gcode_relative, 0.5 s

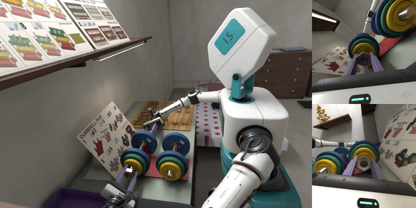R 547 -88 100, -1 100 0, 91 1 -42, 48. L 544 189 99, 6 -100 -7, -77 0 -64, 45. Base. Camera 220 764 695, 26 -88 -40, -97 -24 -10

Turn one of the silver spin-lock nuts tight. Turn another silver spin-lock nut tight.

T1 G91 G1 X0.2 Y-2.3 Z-0.1 A0.2 B-20.2 C-0.3 S63.0
T2 G91 G1 X0.5 Y2.3 Z-0.2 A0.0 B20.2 C1.8 S60.0
